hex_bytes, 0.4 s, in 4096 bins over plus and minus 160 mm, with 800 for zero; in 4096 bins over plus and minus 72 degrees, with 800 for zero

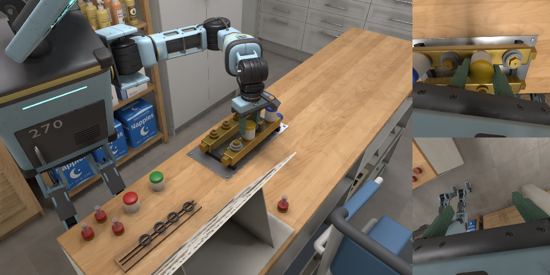R -647 418 369, 0 100 0, -80 0 -59, 110. L 118 657 808, 0 100 0, -84 0 -53, 41. Base. Camera 763, -2 65 76, 100 3 0

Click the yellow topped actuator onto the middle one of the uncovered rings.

800800800800800800000808806800800800800869800800800
